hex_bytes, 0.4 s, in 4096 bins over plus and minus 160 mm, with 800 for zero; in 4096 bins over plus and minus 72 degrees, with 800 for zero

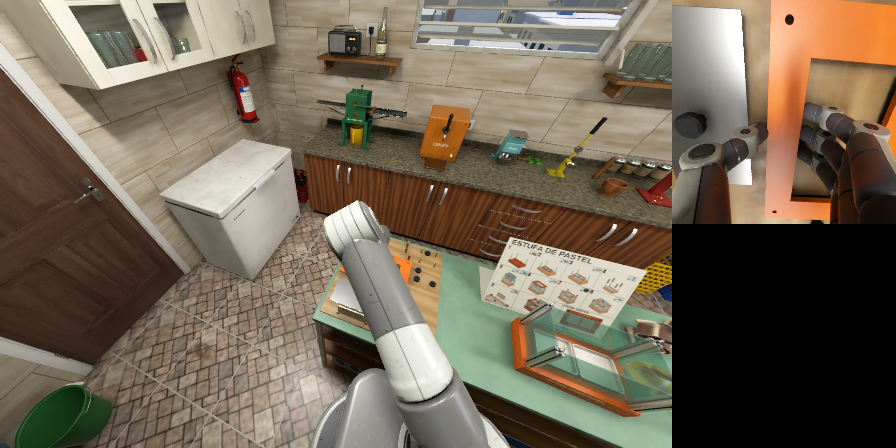R 149 902 545, 0 100 0, 37 0 93, 36, tips 0 -31 175, 30 29 177, 0 28 177, -30 28 177. Base. Camera 933, 0 72 70, 100 0 0

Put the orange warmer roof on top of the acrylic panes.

7FC8047A5876845804DDC8008AD7B98007AA7E08007A17F68007A97F4800800800
